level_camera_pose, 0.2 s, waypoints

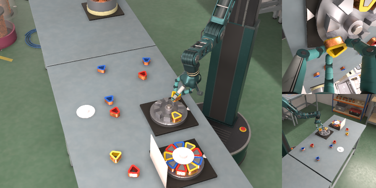R 188 1210 1394, -43 89 13, -90 -43 -5, 36, tips 0 -14 153, 43 25 154, -13 7 153. Base. Camera 1296, 0 66 75, 100 0 0
R547802599457589513410457495036t500500500i500500500m500500500 B500500500

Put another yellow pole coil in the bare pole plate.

R547802598457590512410458495021t500503499i483491497m504498498
